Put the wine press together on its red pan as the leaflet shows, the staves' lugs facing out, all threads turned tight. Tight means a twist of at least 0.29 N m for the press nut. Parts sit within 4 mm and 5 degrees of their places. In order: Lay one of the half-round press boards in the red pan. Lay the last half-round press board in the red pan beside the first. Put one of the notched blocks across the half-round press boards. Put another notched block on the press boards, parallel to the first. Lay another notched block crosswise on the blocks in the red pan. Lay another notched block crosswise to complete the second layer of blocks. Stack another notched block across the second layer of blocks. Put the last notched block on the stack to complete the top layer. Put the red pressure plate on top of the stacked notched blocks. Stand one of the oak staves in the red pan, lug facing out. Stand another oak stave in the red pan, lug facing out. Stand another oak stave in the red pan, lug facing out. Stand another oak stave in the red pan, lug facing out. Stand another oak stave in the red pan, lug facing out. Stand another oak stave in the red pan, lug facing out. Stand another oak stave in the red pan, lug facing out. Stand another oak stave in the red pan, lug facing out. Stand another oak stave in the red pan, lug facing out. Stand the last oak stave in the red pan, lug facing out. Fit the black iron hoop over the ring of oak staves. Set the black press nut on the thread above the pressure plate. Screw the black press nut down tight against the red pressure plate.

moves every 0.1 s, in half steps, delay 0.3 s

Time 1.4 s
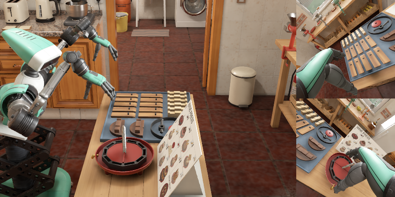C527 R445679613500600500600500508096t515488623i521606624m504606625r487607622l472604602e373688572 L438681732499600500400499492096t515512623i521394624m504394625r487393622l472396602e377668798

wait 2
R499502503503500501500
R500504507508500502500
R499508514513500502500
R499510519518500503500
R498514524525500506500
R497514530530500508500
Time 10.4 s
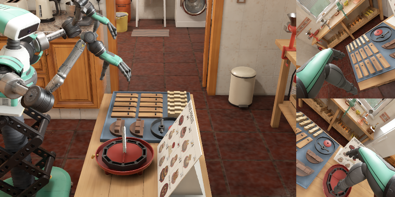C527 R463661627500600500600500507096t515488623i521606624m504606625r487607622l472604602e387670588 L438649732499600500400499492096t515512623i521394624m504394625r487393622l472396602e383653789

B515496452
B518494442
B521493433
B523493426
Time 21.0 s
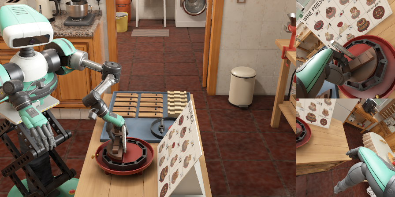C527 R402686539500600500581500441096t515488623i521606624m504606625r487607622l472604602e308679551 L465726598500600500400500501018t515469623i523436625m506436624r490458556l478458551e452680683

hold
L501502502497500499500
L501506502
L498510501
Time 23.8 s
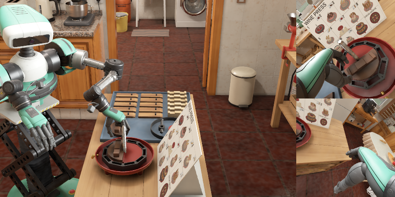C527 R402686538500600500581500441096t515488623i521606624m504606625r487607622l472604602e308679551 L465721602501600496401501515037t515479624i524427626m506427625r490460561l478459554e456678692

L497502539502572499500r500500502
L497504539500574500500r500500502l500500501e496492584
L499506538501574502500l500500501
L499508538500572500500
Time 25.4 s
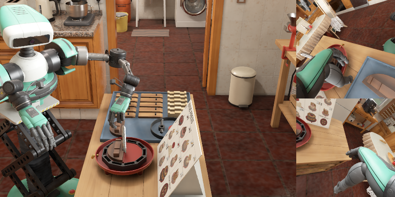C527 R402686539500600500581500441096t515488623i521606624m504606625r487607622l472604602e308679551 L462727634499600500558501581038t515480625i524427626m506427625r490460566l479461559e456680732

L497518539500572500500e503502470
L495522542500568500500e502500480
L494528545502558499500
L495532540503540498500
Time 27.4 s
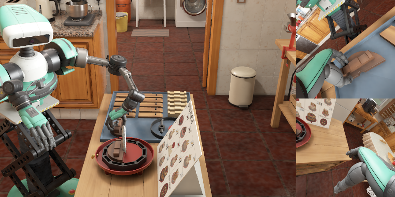C527 R402686539500600500581500441096t515488623i521606624m504606625r487607622l472604602e308679551 L459744652500600500600500496039t515480625i524427625m506427625r490460566l479461559e456686723

L500502500t501493498i500504499m500504498
Lt502479493i499508497m500509496r500500498l500500498
Lt503470488i498514495m499513494r500500497l501500497
L500498500t503469487i498516495m499515494r500500497
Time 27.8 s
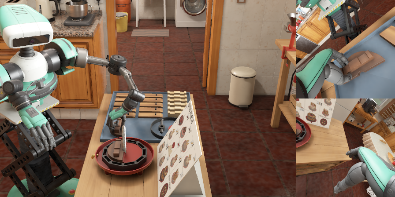C527 R402686539500600500581500441096t515488623i521606624m504606625r487607622l472604602e308679551 L460744652500600500600500497023t515472625i524435626m506435626r490460566l479461559e456686723

L504484500r500500497l501499497
L512468497500496500500r500500497
L536456490500482500500m500515494l500500498
L559452482500466500500r500499497l500500498
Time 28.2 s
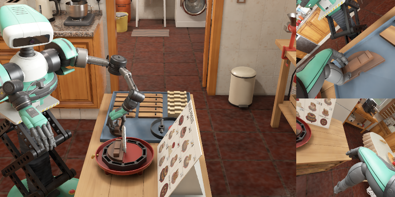C527 R402686539500600500581500441096t515488623i521606624m504606625r487607622l472604602e308679551 L460744652500600501600500497018t515469624i524436625m506435624r490460563l479461557e456686723

L570456473500450500500e506478490
L568464470500436500500r500499497l500499498
L562472471500428500500
L555476470500424500500t503472488m499515494r500499498l500499498
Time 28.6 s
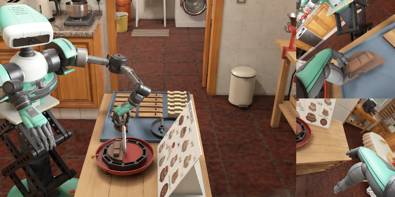C527 R402686539500600500581500441096t515488623i521606624m504606625r487607622l472604602e308679551 L468736650500600501599500513018t515468624i524435625m506435625r490459559l479460554e457684722

L551478468499424498500
L548480467499424498500e499488519
L547482466499424498500e499486519
L546482464499424498500e500488516
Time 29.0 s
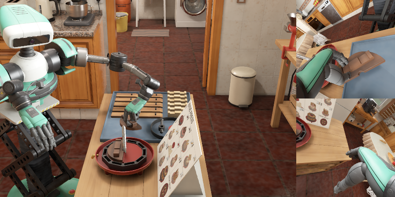C527 R402686539500600500581500441096t515488623i521606624m504606625r487607622l472604602e308679551 L481730643499600501580500560018t515468624i524435625m506435625r490458557l478459551e457681722

L543482459497426499500e501490509
L542482457497426499500
L540482453499424498500
L536484451499424498500
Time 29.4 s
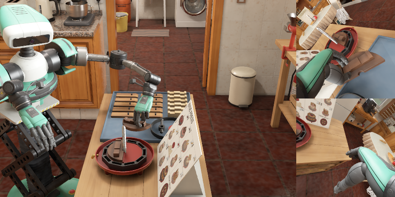C527 R402686539500600500581500441096t515488623i521606624m504606625r487607622l472604602e308679551 L491727636499600501538499593018t515468624i524435625m506435625r490458556l478459551e457679725

L530484448499424498500
L525484444499426498500
L518488441499426498500
L510490438499424498500e504478444
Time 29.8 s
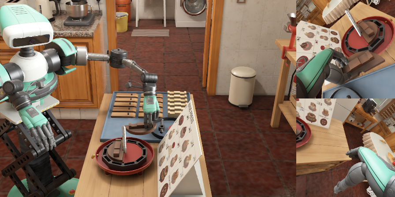C527 R402686539500600500581500441096t515488623i521606624m504606625r487607622l472604602e308679551 L500724627499600501485499599018t515468624i524435625m506435625r490458556l478459551e458677724

L500492437499424498500
L489494437499424498500
L473500442499424498500
L460504447499426498500
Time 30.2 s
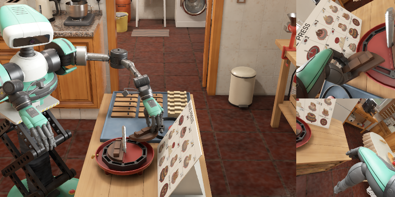C527 R402686539500600500581500441096t515488623i521606624m504606625r487607622l472604602e308679551 L504722615499600501437499577018t515468624i524435625m506435625r490458556l478459551e459673715

L442508453502428499500e479494413
L430512460502432499500e475496413
L428514472502450499500e476502435
L434514486500468500500e484508461
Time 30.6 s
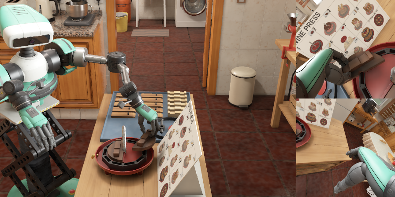C527 R402686539500600500581500441096t515488623i521606624m504606625r487607622l472604602e308679551 L499722604499600500406499534018t515468624i524435625m506435625r490458556l478459551e458672698

L449512495500484500500t502473489m500514494r499499499l500499500e492506482
L465510500
L481502499
L493500500500500500500
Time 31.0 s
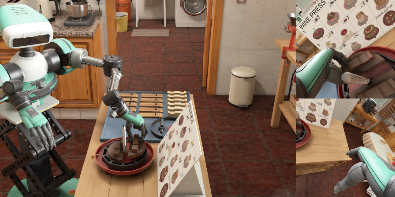C527 R402686538500600500581500441096t515488623i521606624m504606625r487607622l472604602e308679551 L485725598499600500400499503018t515468624i524435625m506435625r490458556l478459551e454672685

hold
hold
hold
hold
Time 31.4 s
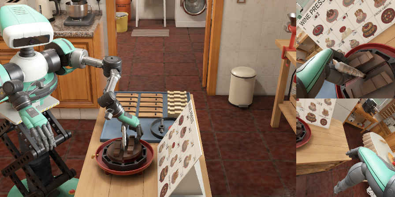C527 R402686539500600500581500441096t515488623i521606624m504606625r487607622l472604602e308679551 L482726598499600500400499502018t515468624i524436625m506435625r489457556l478458551e454673684

L499500503497498499500
hold
L501500502496498500500
L501500502495498499500
hold
L499504503
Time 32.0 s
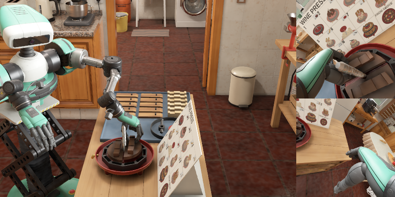C527 R402686539500600500581500441096t515488623i521606624m504606625r487607622l472604602e308679551 L482727598500600499400500501018t515468624i524436625m506435625r489457556l478458551e454673685

L501508502
L500512500
L500510500
L498508501
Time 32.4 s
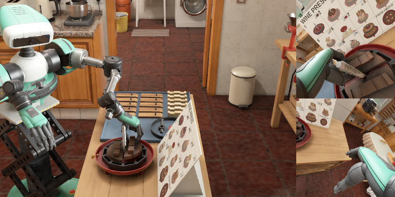C527 R402686539500600500581500441096t515488623i521606624m504606625r487607622l472604602e308679551 L482727598500600497400500500018t515468624i524436625m506435625r489457556l478458551e454673686

L496506500
L497508499
L500510500
L501510502
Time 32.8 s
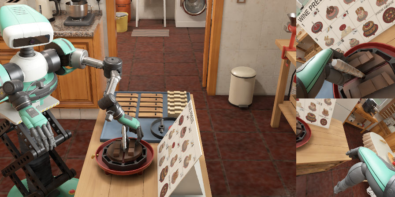C527 R402686539500600500581500441096t515488623i521606624m504606625r487607622l472604602e308679551 L482730598500600497400500500018t514468624i524436625m506435625r489457556l478458551e454675686

L498506501
L500498500
L500498500
hold
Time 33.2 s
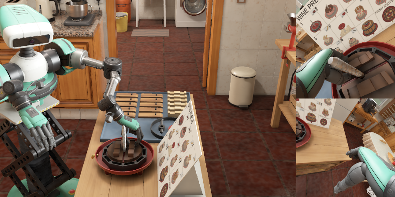C527 R402686539500600500581500441096t515488623i521606624m504606625r487607622l472604602e308679551 L482731598501600497400501500018t514468624i524436625m506435625r489457556l478458551e454675685

Lt503473490m499513495
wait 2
Lt502483495i499509497m500508497
L498498501t500497499i500502499m500502499
Lt500501500i500499500m500499500
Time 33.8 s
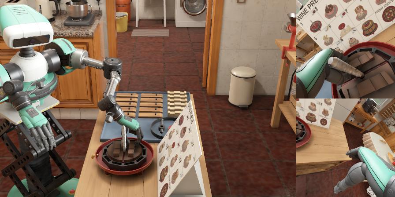C527 R402686539500600500581500441096t515488623i521606624m504606625r487607622l472604602e308679551 L482731598500600497400500500018t514469624i524436625m506435625r489457556l478458551e454676685

L500494500t500501500i500498500m500499500
L500482500t500501500i500498500m500498500
L501470502t500502500i500498500m500498500
L507466517t500503499i500497500m500497500
L519470533500502500500t500504500i500499500m500498500r500501502l500501501
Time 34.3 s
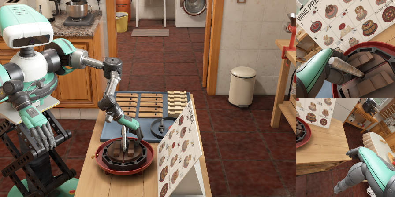C527 R402686539500600500581500441096t515488623i521606624m504606625r487607622l472604602e308679551 L482730598500600497400500500023t514471624i524434625m506433625r489457556l478458551e454675685

L536482562503512501500r500502506l501502505
L550494586504524500500r500501505l500501503e526490600
L559502605506540499500t501501500i500499500r500501503l501501505e524490628
L562506610508556498500r500500502l501501504e513494636
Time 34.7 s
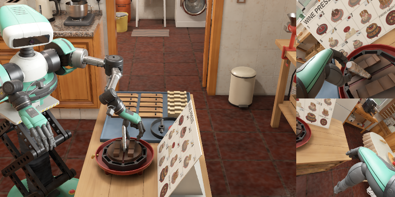C527 R402686538500600500581500441096t515488623i521606624m504606625r487607622l472604602e308679551 L484724603501600497400501501029t514475624i524431625m506431625r490458557l478459552e456673689

L563508611510564497500e499498637
L562510610511566496500r500500502l500501502e488498625
L562512610510568494500r500500502e479498614
L562514610509568492500r500500502l500500501e473498604
